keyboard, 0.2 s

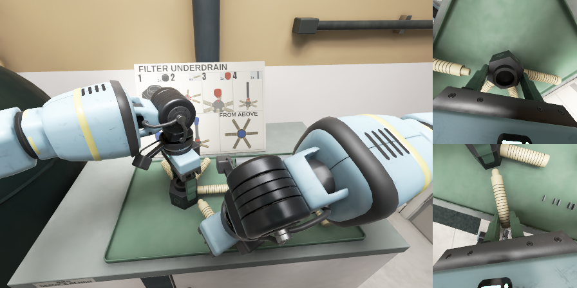R 14 368 202, -19 93 31, 83 -1 55, 21. L -82 376 332, 0 100 0, -57 0 82, 68. Base. Head -6 37. Camera 430, 0 60 80, 100 0 0

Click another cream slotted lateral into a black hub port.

R> a11 f17 w5 q1 x8 L> x11
